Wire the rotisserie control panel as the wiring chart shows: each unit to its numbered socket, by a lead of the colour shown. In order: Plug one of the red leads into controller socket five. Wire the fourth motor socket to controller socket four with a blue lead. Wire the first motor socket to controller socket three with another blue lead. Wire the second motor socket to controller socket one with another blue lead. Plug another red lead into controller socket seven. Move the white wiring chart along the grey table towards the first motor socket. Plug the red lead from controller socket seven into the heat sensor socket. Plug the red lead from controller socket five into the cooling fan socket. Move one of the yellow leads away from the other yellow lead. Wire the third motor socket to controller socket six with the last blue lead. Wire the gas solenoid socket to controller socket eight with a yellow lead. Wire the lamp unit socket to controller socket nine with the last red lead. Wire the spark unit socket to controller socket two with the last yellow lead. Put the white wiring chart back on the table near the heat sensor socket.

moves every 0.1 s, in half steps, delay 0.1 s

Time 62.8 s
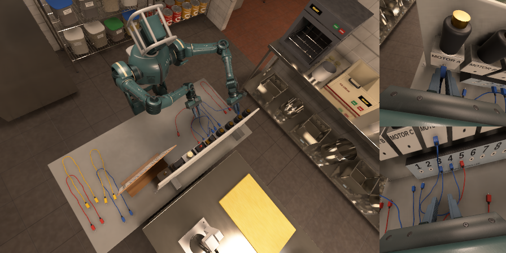C564 R566785400546568443423500437024e490728380 L637772409546569443423499437013e599729513

L522502477
R501502498
L517502483
hold
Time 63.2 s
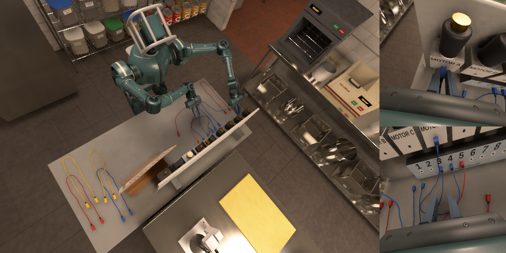C564 R566785401546568443423500437024e490728380 L638772408545570444423499437013e599728512

hold
L508502494
L500502500
L499500502
L499500502
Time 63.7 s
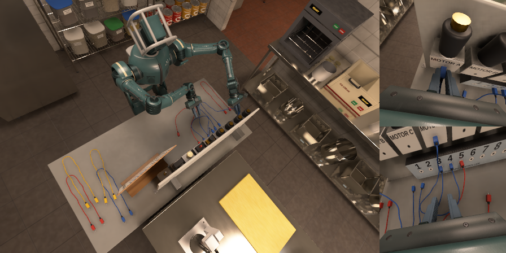C564 R566785400546568443422500437024e490728380 L638773408546568443423499437013e599729513

hold
hold
L499500502500500500511
hold
L499500502
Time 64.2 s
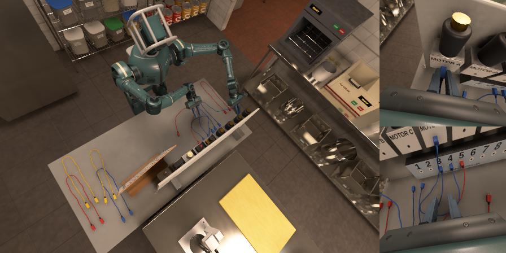C564 R566785400546568443423500437024e490728380 L638773408546568443423499437013e599729513

hold
R486500489 L491496511
R460500470 L473492532
R436498449e442484454 L458486551
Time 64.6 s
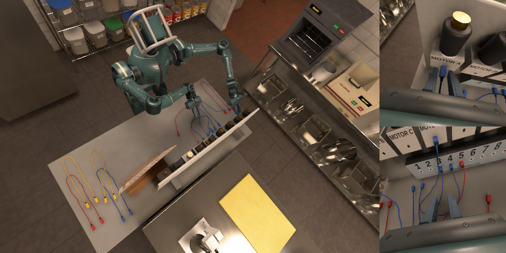C564 R564785398546568443423500437024e486727376 L637772410546568443423499437024e599729517

R422496438 L447488560
R415496433 L439496564e484512570
R412498430 L432510566
R412498430 L423520561
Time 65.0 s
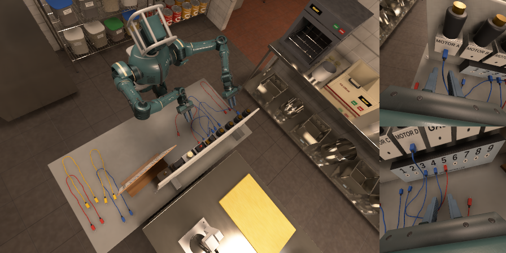C564 R550784387546568444423500437024e473725367 L627770421546568443423499437024e596732528

R414498431e390496461 L417526551
R414498431e382492470 L412528525
R412498430497500500500e376500478 L407528493
R420498437e384510487 L408526463
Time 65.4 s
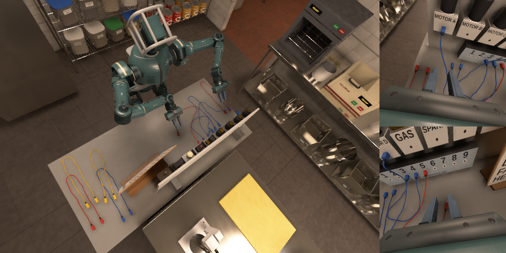C564 R531784373546568444423500436024e449724359 L610775432546568443423499437024e593736538

R434500445e400512495 L414524447
R457500464 L419524441
R480500483 L420522439e514466379
R495500496 L427520444e505472384
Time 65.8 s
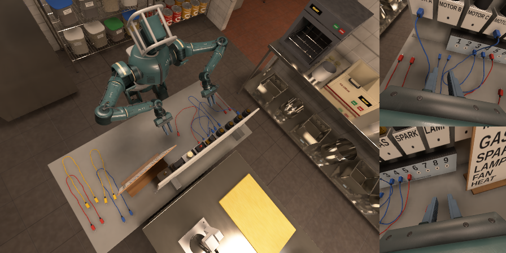C564 R517784361547568443423500436024e428726357 L591780422547568443423500436024e598730520

L440516453
L460510470
L483504486500500500500
hold
